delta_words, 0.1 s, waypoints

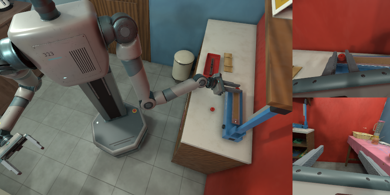R -649 764 127, 87 7 -49, -49 0 -87, 128. L 532 750 524, 96 26 -8, -8 0 -100, 30. Base. Camera 841, -5 84 54, 100 6 0

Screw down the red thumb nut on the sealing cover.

R right 1 up 1 away 1 tipaway 0 L left 2 near 1 ccw 15 tipleft 10 B500500500
